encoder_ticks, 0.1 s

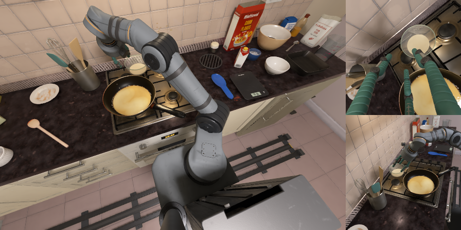R joints 31 -72 42 50 -47 77 -160, 703 202 192, 56 -4 -83, 7 -99 9, 70. Torso joints 750. Camera 4 146 656, 48 -17 -86, -33 -94 0
2400,1233,2522,2617,1508,2919,225,70,750

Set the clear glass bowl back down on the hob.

2398,1230,2520,2587,1497,2959,201,70,750
